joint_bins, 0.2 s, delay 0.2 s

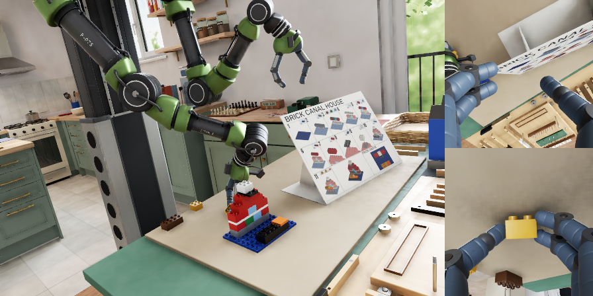R joints -43 24 39 31 -96 72, 333 68 33, -16 -32 -93, 89 -45 0, 28, tips 0 -20 145, 12 25 146, -12 23 147. L joints 9 1 135 -23 -101 -155, 439 320 376, 0 0 -100, 69 72 0, 46, tips 0 32 146, 12 -30 146, -12 -31 147. Torso joints 813. Base. Camera 1008 -573 467, -70 67 -25, 71 68 -17

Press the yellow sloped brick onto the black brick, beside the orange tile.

128 127 130 128 127 129 25 128 128 128 128 128 128 128 128 128 128 128 128 128 128 128 92 128 128 128 128 128 128 128 128 128 128 128 128 128
